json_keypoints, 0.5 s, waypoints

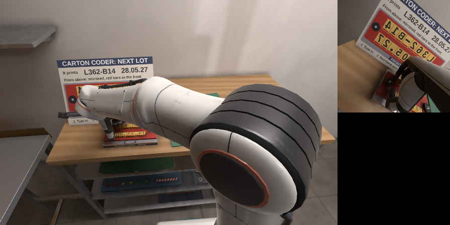R 511 357 38, -4 1 -100, 100 1 -4, 20, tips 24 38 155, 24 96 157, 9 62 105, -14 57 94, -30 56 84. Base. Camera 23 151 593, 73 -5 -68, -7 -100 0
{"arm": {"points": [516.5, 356.1, 158.2, 491.8, 357.0, 39.1, 531.2, 357.5, 37.5], "thumb": [24.2, 38.1, 154.6], "index": [23.9, 95.6, 156.5], "middle": [9.0, 62.1, 105.1], "ring": [-13.8, 57.0, 93.7], "little": [-30.1, 55.6, 84.3]}, "base": [0.0, 0.0, 0.000]}

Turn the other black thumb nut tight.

{"arm": {"points": [499.6, 389.6, 157.6, 475.2, 390.0, 38.6, 513.6, 390.4, 36.9], "thumb": [24.8, 38.5, 154.1], "index": [23.8, 95.1, 156.6], "middle": [9.0, 62.2, 105.1], "ring": [-13.8, 57.0, 93.6], "little": [-29.8, 55.6, 84.4]}, "base": [-0.2, 0.0, 0.000]}
